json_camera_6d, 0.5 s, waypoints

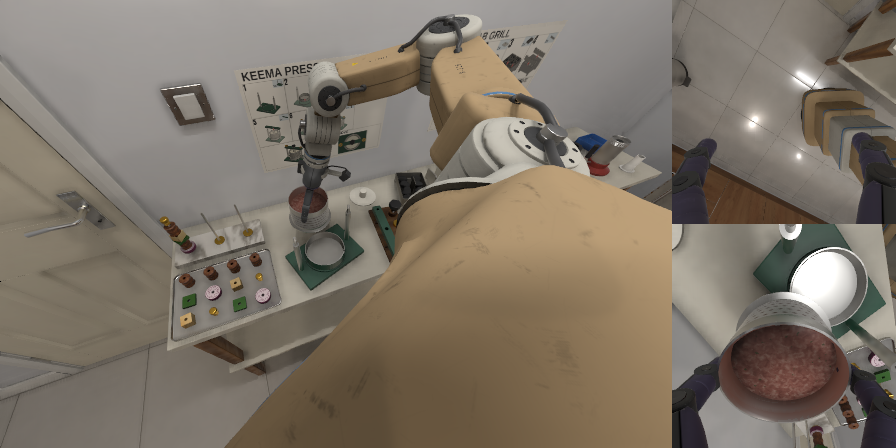R -75 -62 668, -20 58 79, -15 78 -60, 104, tips 0 -61 147, 0 60 147. L -507 383 101, 0 62 79, 56 -65 51, 126, tips 0 75 146, 0 -74 147. Base. Head -56 52. Camera 663, 0 -62 -79
{"right": {"position": [-0.075, -0.062, 0.668], "rotation": [0.969, 0.236, 0.072, -0.146, 0.783, -0.605], "gripper": 0.104, "thumb": [0.000, -0.061, 0.147], "index": [0.000, 0.060, 0.147]}, "left": {"position": [-0.507, 0.383, 0.101], "rotation": [-0.831, -0.438, 0.344, 0.557, -0.652, 0.514], "gripper": 0.126, "thumb": [0.000, 0.075, 0.146], "index": [0.000, -0.074, 0.147]}, "base": [0.000, 0.000, 0.000], "head": [-0.980, 0.903]}

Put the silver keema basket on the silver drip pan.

{"right": {"position": [-0.034, 0.012, 0.648], "rotation": [0.972, 0.219, 0.089, -0.120, 0.780, -0.614], "gripper": 0.089, "thumb": [0.000, -0.032, 0.147], "index": [0.000, 0.011, 0.141]}, "left": {"position": [-0.507, 0.384, 0.101], "rotation": [-0.831, -0.439, 0.343, 0.557, -0.653, 0.513], "gripper": 0.126, "thumb": [0.000, 0.075, 0.146], "index": [0.000, -0.074, 0.147]}, "base": [0.000, 0.000, 0.001], "head": [-0.979, 0.903]}
